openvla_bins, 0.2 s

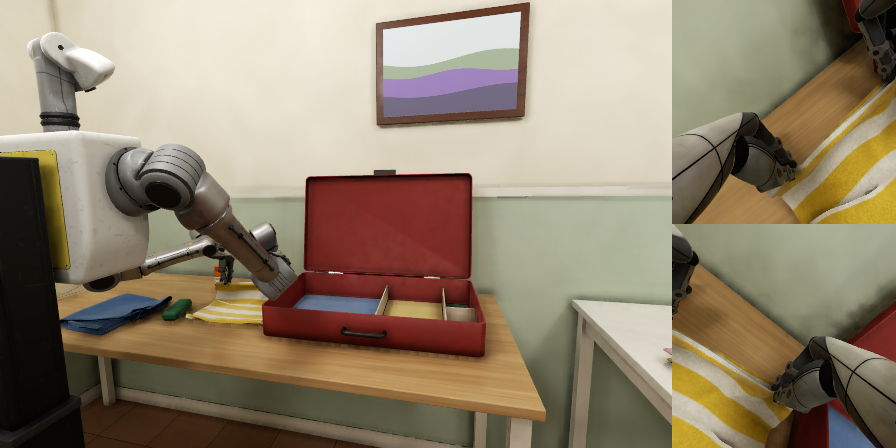R -244 222 1424, 3 99 14, 24 -14 96, 0, tips 18 45 135, 27 54 136, 5 53 135, -11 52 132. L -449 232 1479, 3 99 14, -34 14 -93, 0, tips 17 -43 135, 25 -53 135, 9 -54 135, -12 -51 132. Base. Camera 509, -2 -99 -14

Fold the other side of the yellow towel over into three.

124 121 110 128 128 128 0 128 128 128 128 128 128 128 128 128 128 128 128 124 122 112 128 128 128 0 128 128 128 128 128 128 128 128 128 128 128 128 128 128 128
